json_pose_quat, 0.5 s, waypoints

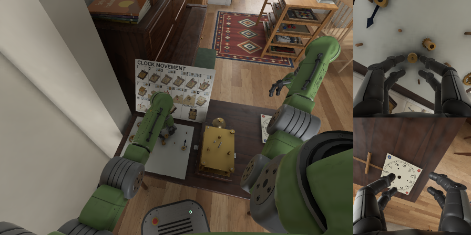R 462 -594 204, 0 0 -100, 100 0 0, 69, tips 18 -43 146, 18 43 147, -18 43 147, -18 -43 147. L 508 -43 27, 0 1 -100, -21 98 1, 29, tips 19 22 146, 18 -23 146, -18 -22 146, -18 22 146. Base. Camera 104 -18 753, 55 -12 -82, -21 -98 0
{"right": {"position": [0.462, -0.594, 0.204], "rotation": [0.001, -0.707, -0.707, -0.001], "gripper": 0.069, "thumb": [0.018, -0.043, 0.146], "index": [0.018, 0.043, 0.147], "middle": [-0.018, 0.043, 0.147], "ring": [-0.018, -0.043, 0.147]}, "left": {"position": [0.508, -0.043, 0.027], "rotation": [0.001, 0.108, -0.994, -0.003], "gripper": 0.029, "thumb": [0.019, 0.022, 0.146], "index": [0.018, -0.023, 0.146], "middle": [-0.018, -0.022, 0.146], "ring": [-0.018, 0.022, 0.146]}, "base": [0.000, 0.000, 0.000]}

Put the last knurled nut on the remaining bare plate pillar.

{"right": {"ring": [-0.018, -0.044, 0.147]}, "left": {"position": [0.509, -0.043, 0.024], "rotation": [0.000, 0.106, -0.994, -0.003], "gripper": 0.021, "thumb": [0.019, 0.018, 0.146], "index": [0.018, -0.019, 0.146], "middle": [-0.018, -0.017, 0.146], "ring": [-0.018, 0.017, 0.146]}}
